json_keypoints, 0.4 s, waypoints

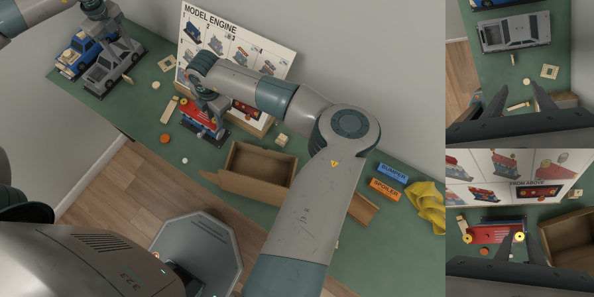R 551 90 992, 0 0 -100, -26 -96 0, 34. L 607 516 1042, 0 0 -100, 100 -8 0, 64. Base. Camera 270 -159 1698, 27 23 -94, 50 -86 -7
{"right": {"points": [551.2, 90.5, 1112.2, 558.3, 116.1, 992.1, 544.1, 64.3, 992.3]}, "left": {"points": [606.7, 516.1, 1162.0, 648.9, 512.5, 1042.1, 565.0, 518.9, 1042.0]}, "base": [0.0, 0.0, 0.000]}

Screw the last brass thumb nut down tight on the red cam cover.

{"right": {"points": [551.2, 90.0, 1112.2, 532.6, 108.8, 992.1, 570.0, 70.2, 992.3]}, "left": {"points": [606.8, 515.9, 1162.0, 648.9, 512.4, 1042.0, 565.1, 518.8, 1041.9]}}
